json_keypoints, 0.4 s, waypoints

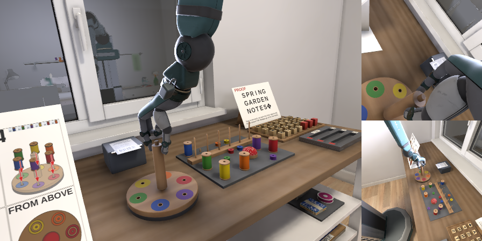R 554 276 136, -1 0 -100, 89 46 -1, 17, tips 17 24 125, 16 66 126, 7 45 70. Base. Camera 97 427 323, 87 -42 -26, -45 -89 -9
{"arm": {"points": [554.9, 275.8, 255.5, 538.0, 267.2, 135.6, 570.6, 284.2, 135.4], "thumb": [17.0, 23.8, 124.6], "index": [16.1, 66.4, 125.5], "middle": [6.5, 44.6, 70.1]}, "base": [0.0, 0.0, 0.000]}

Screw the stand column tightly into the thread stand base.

{"arm": {"points": [555.7, 275.5, 255.4, 544.6, 270.1, 135.5, 565.5, 280.9, 135.4], "thumb": [1.5, 33.7, 123.9], "index": [31.0, 57.5, 124.7], "middle": [6.5, 44.6, 69.2]}}
